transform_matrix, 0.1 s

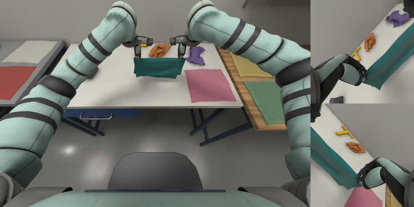R 590 -121 987, -5 0 -100, 100 0 -5, 0, tips 14 36 102, 18 48 104, 3 48 104. L 590 80 985, -5 0 -100, -100 0 5, 0, tips 14 -35 102, 18 -48 104, 4 -49 104. Base. Head 0 50. Camera 160 0 1306, 50 0 -87, 0 -100 0
right matrix: -0.001 0.999 -0.050 0.590 1.000 0.001 -0.002 -0.121 -0.002 -0.050 -0.999 0.987; gripper: 0.000; thumb: 0.014 0.036 0.102; index: 0.018 0.048 0.104; middle: 0.003 0.048 0.104
left matrix: -0.004 -0.999 -0.047 0.590 -1.000 0.004 0.000 0.080 0.000 0.047 -0.999 0.985; gripper: 0.000; thumb: 0.014 -0.035 0.102; index: 0.018 -0.048 0.104; middle: 0.004 -0.049 0.104
base: 0.000 0.000 0.000
head: -0.001 0.873

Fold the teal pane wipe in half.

right matrix: -0.001 0.996 -0.086 0.567 1.000 0.001 -0.002 -0.121 -0.002 -0.086 -0.996 0.984; thumb: 0.014 0.045 0.099; index: 0.017 0.041 0.102; middle: 0.003 0.046 0.103
left matrix: -0.004 -0.997 -0.083 0.569 -1.000 0.004 0.001 0.080 0.000 0.083 -0.997 0.983; thumb: 0.014 -0.044 0.099; index: 0.017 -0.039 0.101; middle: 0.004 -0.047 0.103
